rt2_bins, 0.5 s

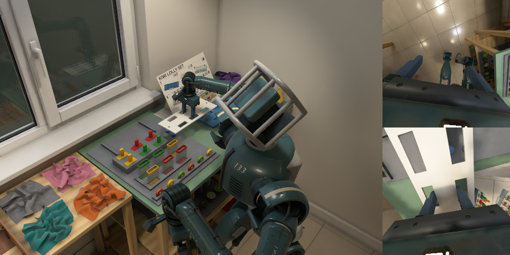R 131 -630 124, 1 1 -100, 58 -82 0, 47. L 362 205 249, 0 0 -100, 0 -100 0, 110. Base. Camera 471 796 1136, -19 -78 -60, -97 24 0

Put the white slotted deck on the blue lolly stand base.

0 39 96 119 127 128 127 168 128 128 128 128 128 128 0 128 128 128
